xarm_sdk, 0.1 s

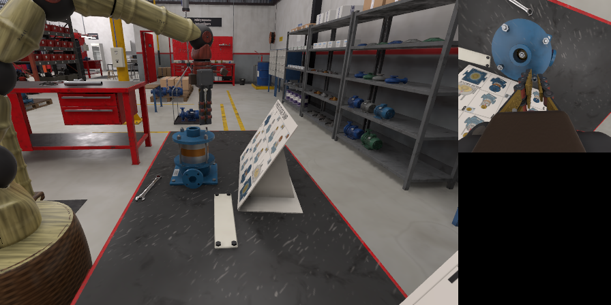R 572 318 211, 1 1 -100, -26 96 0, 12. Camera 552 -614 435, 11 93 -36, 99 -12 1
arm.set_servo_cartesian([571.6, 318.3, 211.0, 179.9, 0.8, -164.7])
arm.set_gripper_position(78)

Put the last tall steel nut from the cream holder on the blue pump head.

arm.set_servo_cartesian([574.1, 318.6, 208.1, 179.9, 0.8, -164.7])
arm.set_gripper_position(57)
